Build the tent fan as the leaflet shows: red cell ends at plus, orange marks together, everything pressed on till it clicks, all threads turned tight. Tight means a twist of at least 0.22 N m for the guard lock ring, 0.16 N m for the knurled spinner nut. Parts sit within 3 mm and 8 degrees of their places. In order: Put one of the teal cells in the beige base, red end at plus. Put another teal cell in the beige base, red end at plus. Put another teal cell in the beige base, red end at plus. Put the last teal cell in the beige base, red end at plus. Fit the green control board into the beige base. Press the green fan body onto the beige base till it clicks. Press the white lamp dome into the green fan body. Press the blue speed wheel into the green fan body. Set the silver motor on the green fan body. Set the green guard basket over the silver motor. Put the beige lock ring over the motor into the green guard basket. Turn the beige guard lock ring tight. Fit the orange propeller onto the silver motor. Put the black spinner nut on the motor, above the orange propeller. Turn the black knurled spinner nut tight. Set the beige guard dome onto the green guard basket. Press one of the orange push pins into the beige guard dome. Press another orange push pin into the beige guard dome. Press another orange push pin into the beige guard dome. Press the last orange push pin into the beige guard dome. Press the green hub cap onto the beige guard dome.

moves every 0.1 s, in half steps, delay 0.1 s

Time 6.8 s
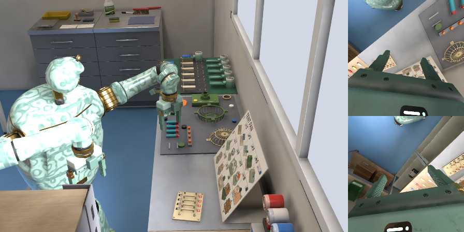C530 R419707503500600500563500578110e352660475 L489714605500600499575501566083e483680674

R400498478 L498560589502528501500
R412500481 L499558590502528501500
R425500485 L499558592502528501500
R447498490 L499560592502530501500
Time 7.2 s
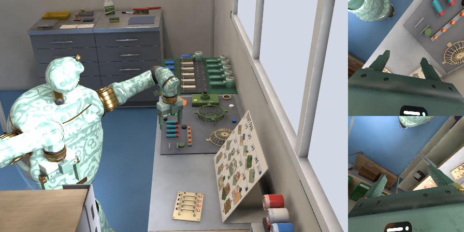C530 R399707498501600500563499578110e332664472 L489727624499600499587501549083e472693692

R466498494 L498560589501530498500
L499558590501528498500
R496500499 L499558590502528501500
L500560588502528501500
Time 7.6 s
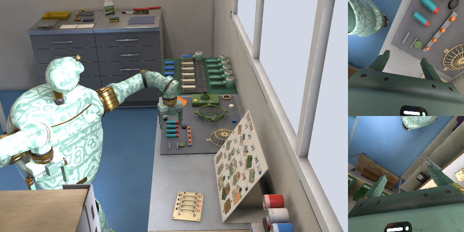C530 R391707496500600500563500578110e324667472 L489740644500600499596500528083e454704705

L499562585502528501500e423566518
L499562579503528499500
L501562565501526498500
L500550540500516500500
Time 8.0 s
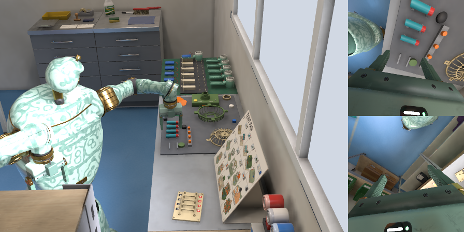C530 R391707496500600500563500578110e324667472 L488754662500600500600500508083e437717709

L500534519502506501500e481534492
L500516506
hold
hold
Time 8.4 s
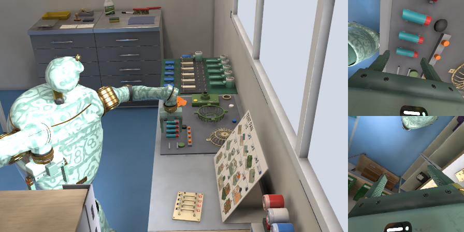C530 R391707496500600500563500578110e324667472 L489762668500600500600500500083e431725708

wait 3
R497498501
hold
R498498499
hold
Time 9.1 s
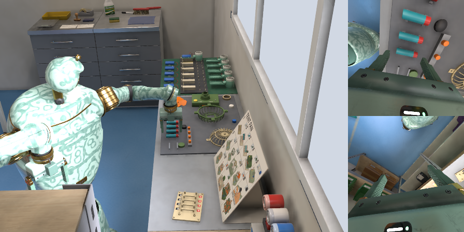C530 R390707496500600500563500578110e324667472 L489762668500600500600500500083e431725708

hold
L502510501500502500500
L504520501
L504526501
L501524503
